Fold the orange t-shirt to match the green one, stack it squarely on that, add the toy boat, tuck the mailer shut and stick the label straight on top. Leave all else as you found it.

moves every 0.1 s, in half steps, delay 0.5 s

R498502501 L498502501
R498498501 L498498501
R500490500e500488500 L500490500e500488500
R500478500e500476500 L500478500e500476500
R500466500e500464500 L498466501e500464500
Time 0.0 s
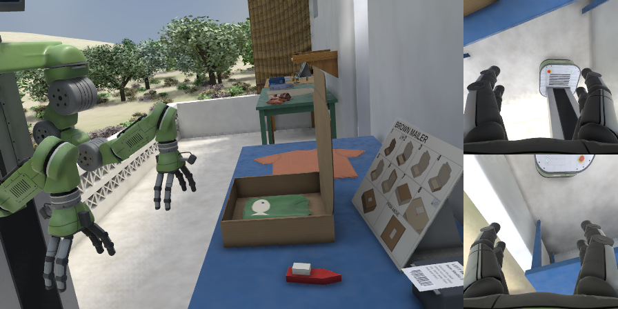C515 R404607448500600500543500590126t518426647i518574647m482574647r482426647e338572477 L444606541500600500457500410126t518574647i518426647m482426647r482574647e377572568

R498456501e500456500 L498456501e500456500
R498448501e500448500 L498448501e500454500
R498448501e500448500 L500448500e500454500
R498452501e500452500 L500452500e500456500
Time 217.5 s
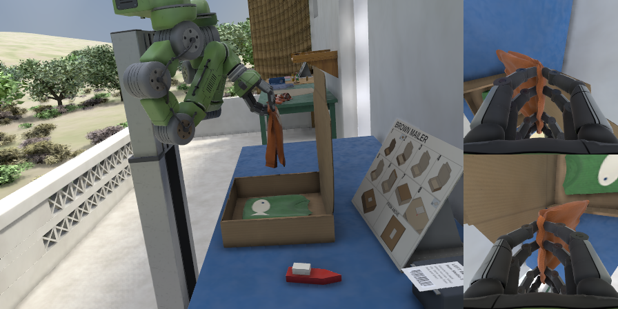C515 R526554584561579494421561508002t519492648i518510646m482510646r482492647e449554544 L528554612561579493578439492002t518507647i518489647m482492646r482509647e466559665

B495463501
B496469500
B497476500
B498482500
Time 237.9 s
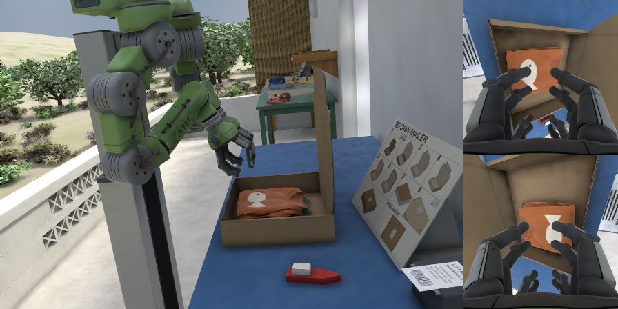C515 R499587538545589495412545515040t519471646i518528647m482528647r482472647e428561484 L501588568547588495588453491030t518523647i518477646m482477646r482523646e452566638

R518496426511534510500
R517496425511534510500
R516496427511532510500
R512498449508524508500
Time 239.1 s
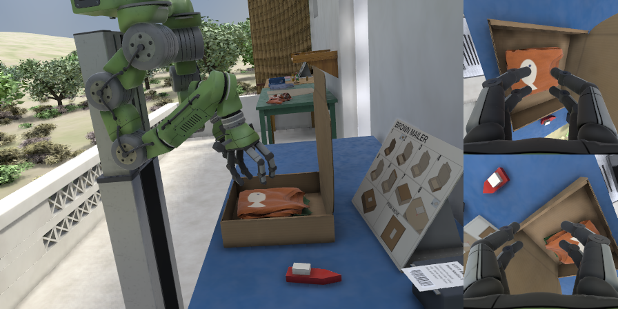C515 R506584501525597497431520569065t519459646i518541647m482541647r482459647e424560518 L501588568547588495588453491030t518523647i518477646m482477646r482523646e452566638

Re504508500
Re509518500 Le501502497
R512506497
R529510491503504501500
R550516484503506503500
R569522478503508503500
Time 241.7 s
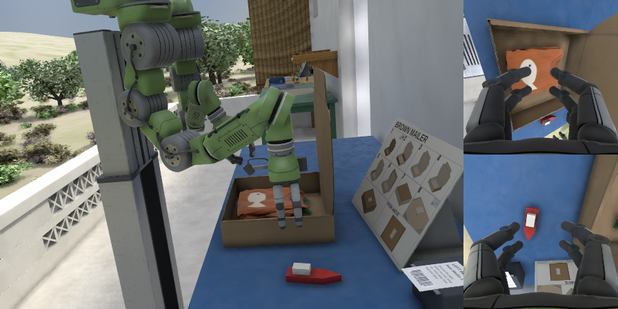C515 R523597463503600499510501599065t519459646i518541647m482541647r482459647e462561504 L501588568547588495588453491030t518523647i518477646m482477646r482523646e452566638

hold
R500504500t500501500i500499500m500499500r500501500
R502512499500502500500t500505500i500495500m500495500r500505500
R504522498
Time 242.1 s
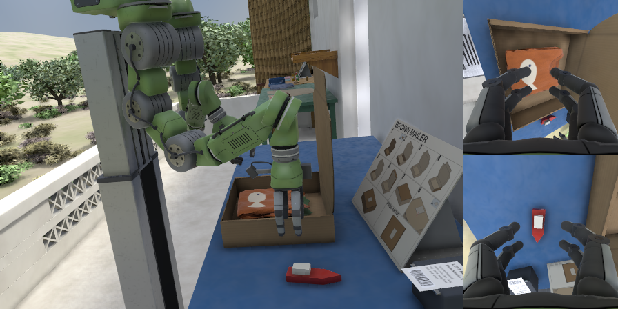C515 R523598458500600500522499598065t519459646i518541647m482541647r482459647e464561501 L501588568547588495588453491030t518523647i518477646m482477646r482523646e452566638

R507536497500504500500t500505500i500495500m500495500r500505500e502510499
R511546495500506500500t500505500i500495500m500495500r500505500
R511550495500506500500t500505500i500495500m500495500r500505500
R511550495500506500500i500494499m500494499r500506499
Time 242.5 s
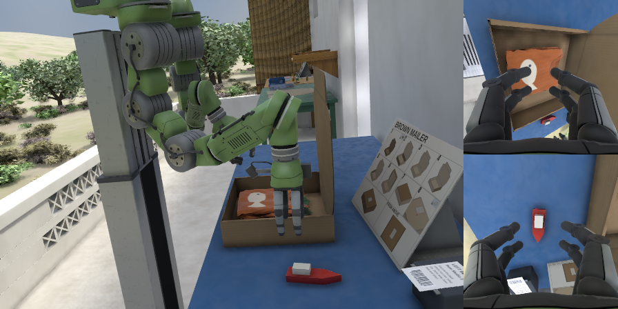C515 R523598458501600500522500598065t519459646i518541647m482540647r482459647e465561501 L501588568547588495588453491030t518523647i518477646m482477646r482523646e452566638

R510550493499506498500t500512498i500482496m500482496r500518496
R508548494499506498500t500503499i500495499m500496499r500504499
R506540495t500498500i500503501m500503501r500497501
R505528498500502500500t500494501
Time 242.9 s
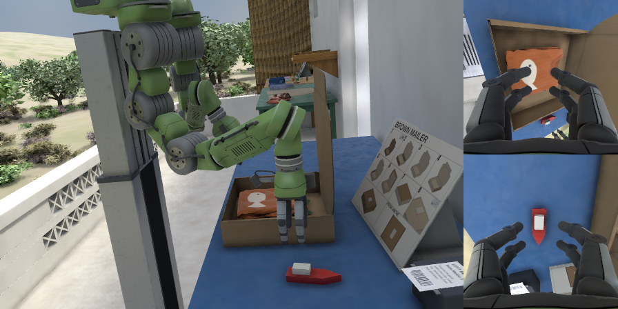C515 R525605457500600500525500597054t519465646i518535647m482535647r482465647e465563501 L501588568547588495588453491030t518523647i518477646m482477646r482523646e452566638

R502516499500502500500i500506501
hold
Rm500501500
hold
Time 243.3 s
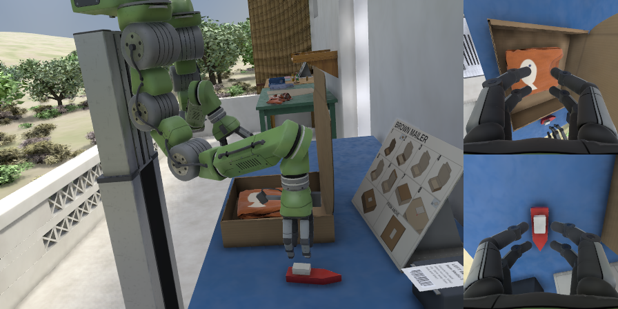C515 R527615456500600500529500596032t519475645i518522645m482522645r482477644e466567500 L501588568547588495588453491030t518523647i518477646m482477646r482523646e452566638

R500502500t500502500i500497500m500498500r500502500
R500510500t500503500i500495499m500495499r500505499
R498518501t500511498i500483496m500483496r500517496
R496528502t500501500i500498500m500498500r500502500
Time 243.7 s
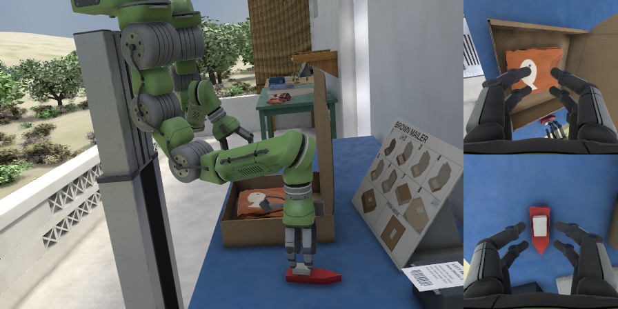C515 R528619456500600501530499595046t519469646i518531647m482530647r482470646e466568500 L501588568547588495588453491030t518523647i518477646m482477646r482523646e452566638

R496534502i500503501m500503501r500496501
R496532502m500508502r500492502
R498524501
hold
hold
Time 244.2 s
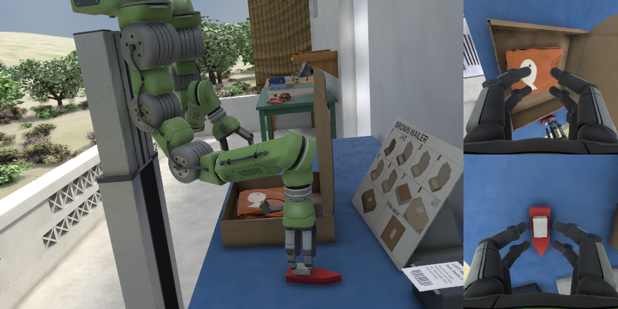C515 R528620456500600500530500595036t519473646i518525645m482525645r482476645e466568500 L501588568547588495588453491030t518523647i518477646m482477646r482523646e452566638

R498502501
hold
Rt500502500i500498500m500497500r500502500
Rt500504500i500496500m500495500r500505500
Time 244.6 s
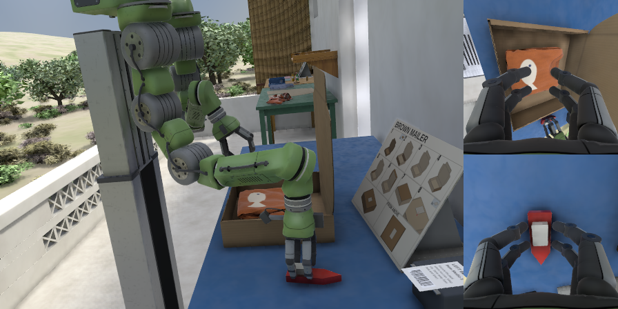C515 R527626456500600501530499595039t519472646i518527646m482527646r482473646e465570501 L501588568547588495588453491030t518523647i518477646m482477646r482523646e452566638

Ri500496500
Rt500504500i500496500m500495500r500505500
Rt500504500i500496500m500501500r500499500
Rt500504500i500500501m500501500r500499500
Rt500502499i500495498m500494498r500506498
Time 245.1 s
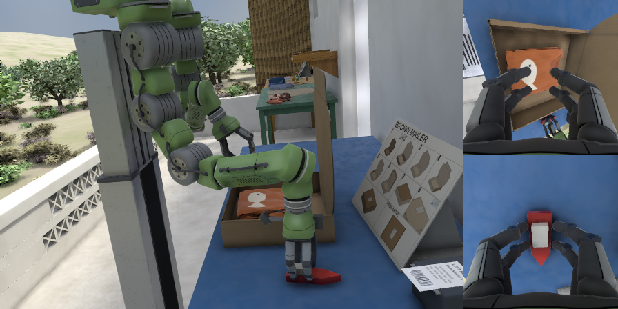C515 R527627456500600500530499595038t519473646i518527646m482527646r482473646e465570501 L501588568547588495588453491030t518523647i518477646m482477646r482523646e452566638

Rt500505498i500491497m500489497r500511497
hold
Rt500504499i500492498m500491498r500509498
Rt500505499i500490497m500490497r500511497
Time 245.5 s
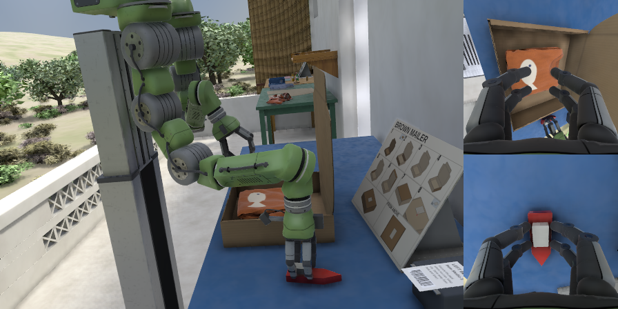C515 R527627456500600500530500595031t519477646i518523646m482524647r482476647e465570501 L501588568547588495588453491030t518523647i518477646m482477646r482523646e452566638

Ri500489497m500488497r500512497
Rt500506498i500488496m500487496r500514496
Rt500507498i500486496m500486496r500515496
Rt500508497i500485495m500484495r500516495
Rr500517495
hold
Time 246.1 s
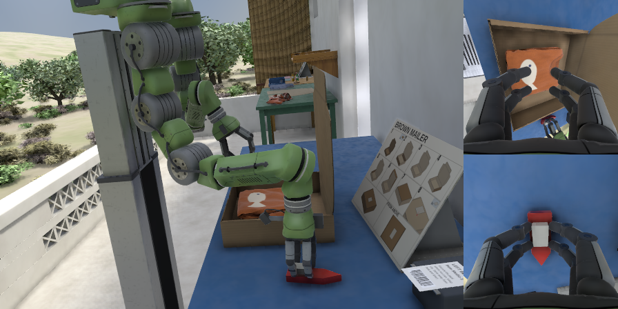C515 R527626456500600500530499595024t519481645i518521646m482521646r482478646e465570501 L501588569547588495588453491030t518523647i518477646m482477646r482523646e452566638

hold
R500490500m500484494
R499474503
R497452508
R494440516500498500500
R494436525
R491438535500496500500
R489444540
R489452544501496502500
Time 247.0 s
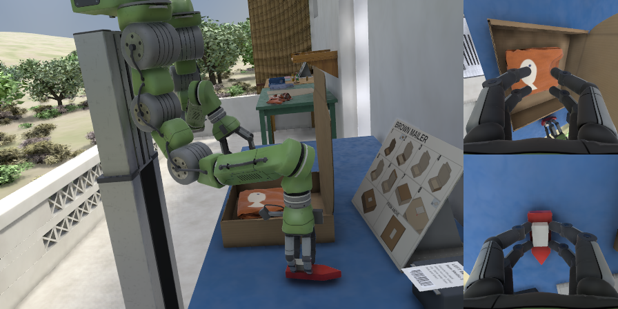C515 R527623456500600500530500595024t519481645i518520646m482521646r482478646e465569501 L501588568547588495588453491030t518523647i518477646m482477646r482523646e452566638

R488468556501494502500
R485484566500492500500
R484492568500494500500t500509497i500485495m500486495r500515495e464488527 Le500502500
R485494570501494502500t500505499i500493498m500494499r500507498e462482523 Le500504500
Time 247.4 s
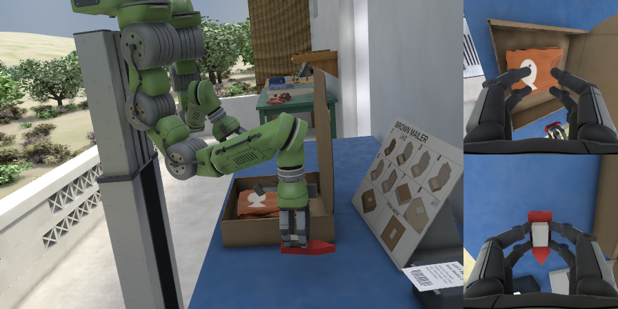C515 R526609462501600500528500596024t519481645i518520646m482521646r482478646e464567503 L501588568547588495588453491030t518523647i518477646m482477646r482523646e452566638

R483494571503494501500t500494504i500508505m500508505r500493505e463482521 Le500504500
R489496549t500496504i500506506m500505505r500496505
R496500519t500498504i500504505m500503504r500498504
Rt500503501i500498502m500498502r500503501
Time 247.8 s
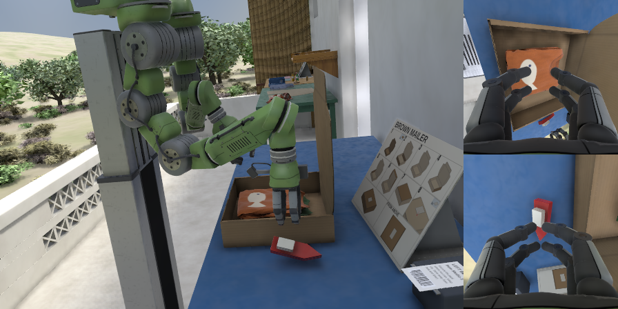C515 R523603474501600499524500597004t519488643i518508642m482507641r482493642e459565507 L501588568547588495588453491030t518523647i518477646m482477646r482523646e452566638

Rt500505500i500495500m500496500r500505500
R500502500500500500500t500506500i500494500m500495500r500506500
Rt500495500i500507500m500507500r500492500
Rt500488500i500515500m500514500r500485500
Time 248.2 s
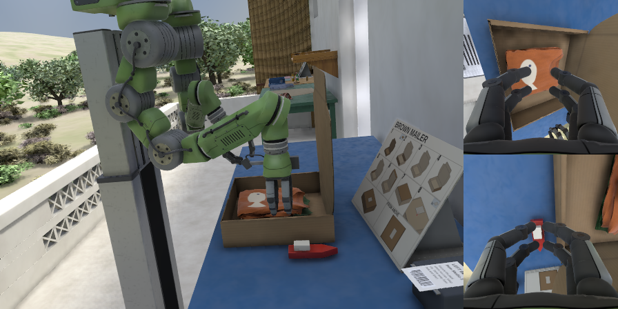C515 R521601486500600500521500598010t519485646i518511646m482512646r482489646e452561511 L501587569547588495588453491030t518523647i518477646m482477646r482523646e452566637

Rt500482500i500520500m500519500r500480500
Rt500482500i500520500m500519500r500480500
Rt500482500i500520500m500519500r500480500
hold
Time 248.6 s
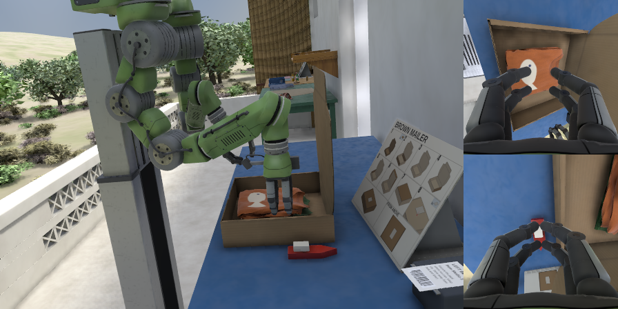C515 R521601486500600500521500598000t519491647i518507647m482508647r482493647e452562511 L501588568547588495588453491030t518523647i518477646m482477646r482523646e452567637

hold
hold
hold
hold
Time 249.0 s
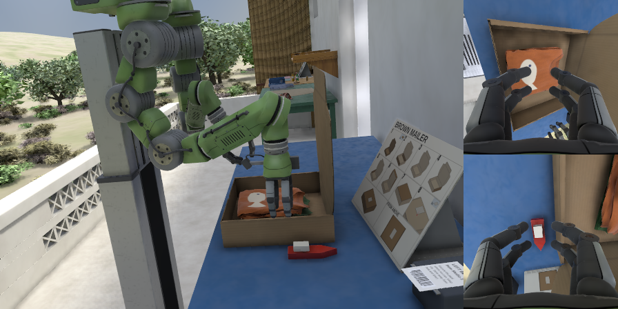C515 R521601486500600500521500598042t519470647i518528647m482528647r482472647e452562511 L501588568547588495588453491030t518523647i518477646m482477646r482523646e452567637

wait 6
Rt500498500i500502500m500502500r500498500
Rt500490502i500510502m500511502r500490502
Rt500478502i500523502m500523502r500477502
Rt500474501i500528500m500530500r500472500
Rt500478499i500525498m500525498r500475498
Rt500487498r500485497
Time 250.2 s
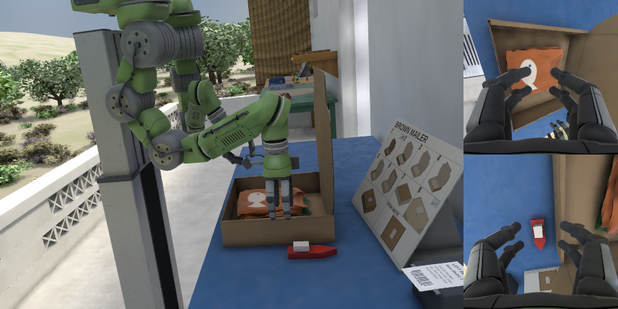C515 R521601486500600500521500598062t519461647i518539647m482538647r482461647e452562511 L501588569547588495588453491030t518523647i518477646m482477646r482523646e452567637

Rt500491497
Rt500495498
Rt500498500
R500502500500496500500t500510500i500495499m500496499r500505500
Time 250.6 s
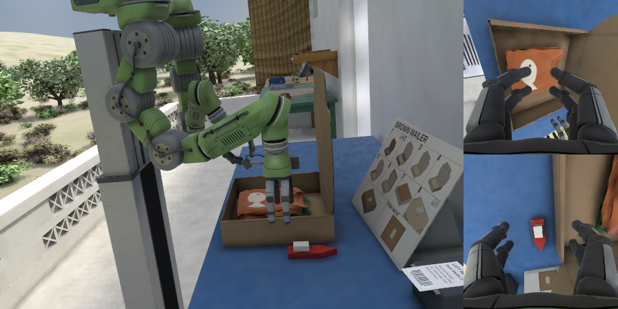C515 R521601486500600500521500598111t519436649i518564649m482564649r482437649e452562511 L501588569547588495588453491030t518523647i518477646m482477646r482523646e452567637

R502502499500490500500t500514500i500490499m500490499r500510500
R503504497500480500500i500489500m500489500r500512500
R505506496500470500500t500508500i500489500m500489500r500511500
R506508495500462500500t500506500i500488500m500488500r500511500
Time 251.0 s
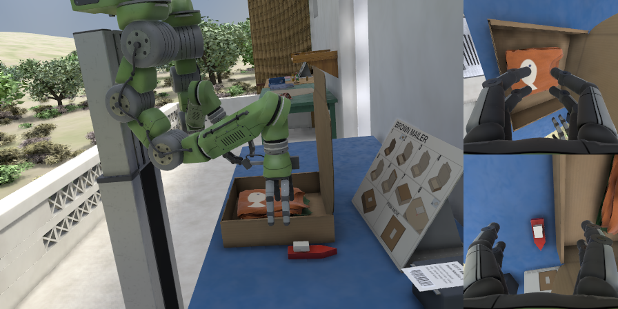C515 R521601486500600500521500598126t519425646i518574647m482574647r482426646e452562511 L501588569547588495588453491030t518523647i518477646m482477646r482523646e452567637

R508508494500460500500t500505500i500489500m500489500r500512500
R506508493500460500500t500505500i500489500m500489500r500511500
R506506495499460498500t500506500i500488500m500488500r500511500
R506508495499460498500t500507500i500488500m500488500r500512500
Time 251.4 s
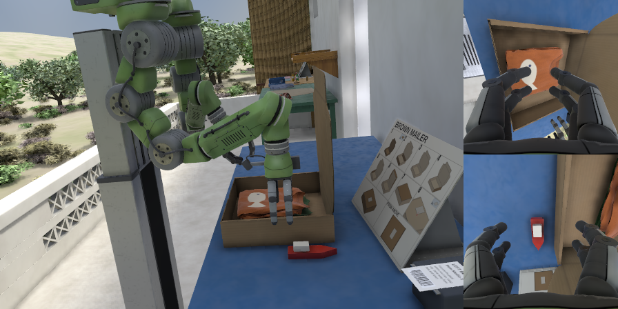C515 R521602486500600500511500599109t519438646i518563647m482563647r482437647e452561511 L501588569547588495588453491030t518523647i518477646m482477646r482523646e452567637

R506506495500460500500t500508500i500490500m500490500r500510500
R506506495500460500500t500509500i500495500m500495500r500505500
R508508494500460500500t500509500i500497500m500497500r500503500
R506508495500460500500t500498500i500498500m500498500r500502500
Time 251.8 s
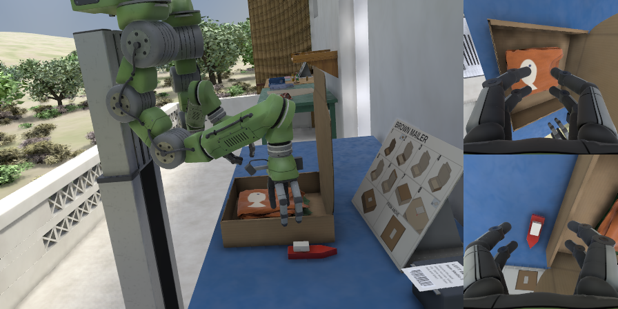C515 R523603484500600501482499598088t519445647i518550647m482550647r482451647e453560511 L501588568547588495588453491030t518523647i518477646m482477646r482523646e452567637

R506506495499460498500t500502500i500491499m500491499r500509499
R506506495499460498500t500504500i500499500m500499500r500501500
R508508492500460500500t500505500i500496500m500496500r500504500
R508508494500460500500t500504500i500504500m500504500r500496500
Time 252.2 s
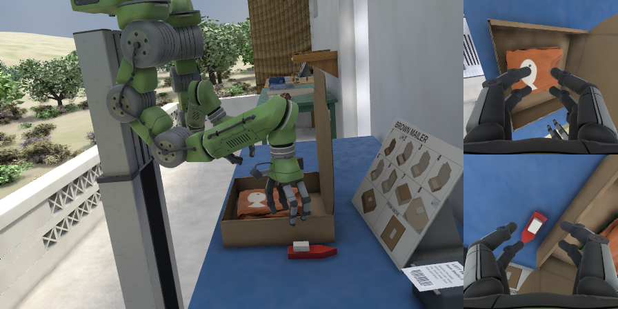C515 R524604483500600500453500588067t519456647i518539647m482539647r482461647e455560510 L501588569547588495588453491030t518523647i518477646m482477646r482523646e452567637

R506508495498460501500i500503500
R506506495498460501500
R506506495500460500500
R506508495501460497500
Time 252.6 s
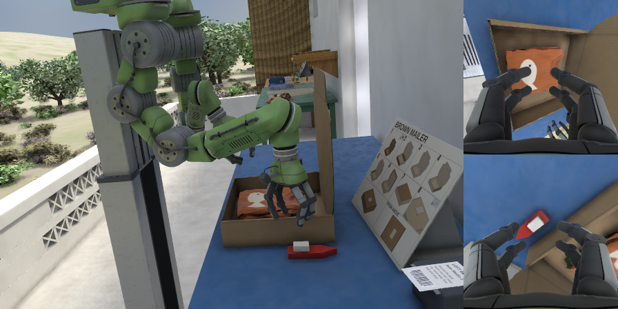C515 R526605482500600500429500571059t519460647i518535646m482535646r482465646e456559510 L501588569547588495588453491030t518523647i518477646m482477646r482523646e452567637

R506508495499460498500
R506506495500464500500
R505506496500472500500
R503504497500480500500
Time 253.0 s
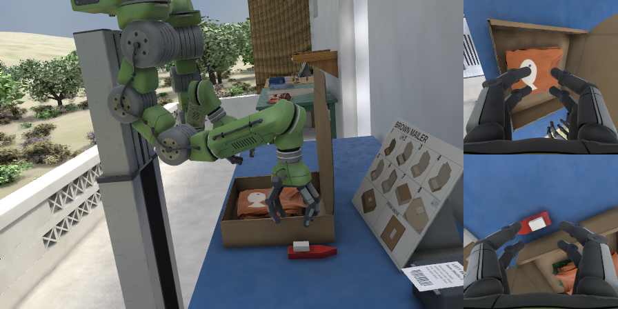C515 R528606481500600500412500547059t519462647i518537646m482538646r482462646e458558509 L501588568547588495588453491030t518523647i518477646m482477646r482523646e452567637

R502502499
hold
hold
R501510506t500502500i500498500m500498500r500502500e498512501 Le502514495
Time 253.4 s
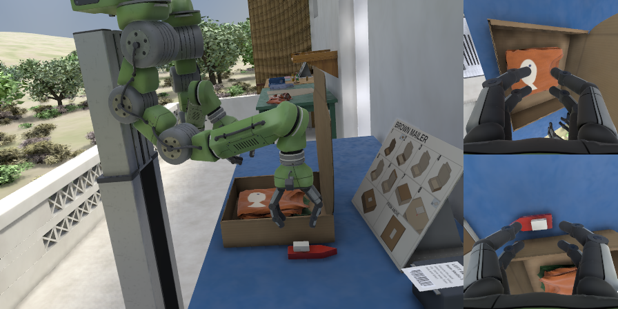C515 R529607480500600500402500521059t519462647i518538646m482538646r482462646e459557508 L501588568547588495588453491030t518523647i518477646m482477646r482523646e452567637

R501518513t500503500i500496500m500496500r500504500
R504528520500498500500t500511498i500485498m500485498r500515498
R506534524t500503500i500496500m500497500r500503500
R505542526t500499500i500502500m500502500r500498500
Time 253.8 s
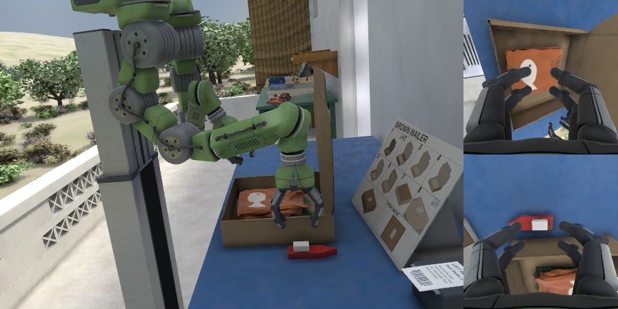C515 R530608479500600500401500514059t519462647i518538646m482538646r482462646e459557508 L501588568547588495588453491030t518523647i518477646m482477646r482523646e452567637

R503542523m500506501r500494501
R502546514
R500546504t500499500
R498540501
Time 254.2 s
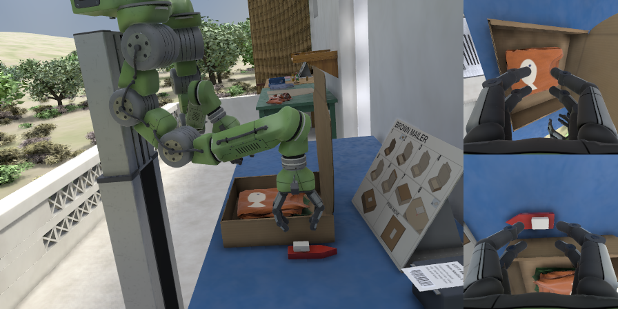C515 R530612482500600500401500514045t519469646i518530646m482530646r482470646e459559509 L501587568547588495588453491030t518523647i518477646m482477646r482523646e452568637

R498530501
R500516500
hold
hold
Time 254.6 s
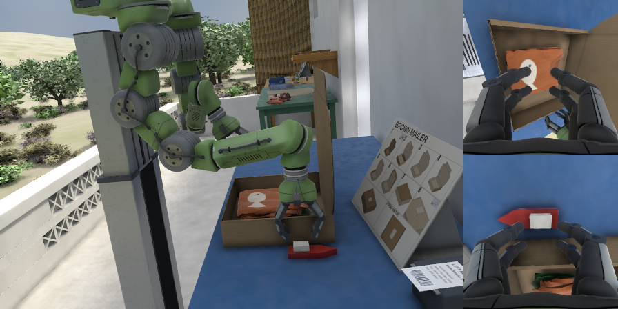C515 R531620486500600500401500513052t519466646i518534646m482534646r482466646e458563509 L501588569547588495588453491030t518523647i518477646m482477646r482523646e452568637

hold
Rt500512501i500494502
Rt500509503i500495502
Rt500510502i500495502
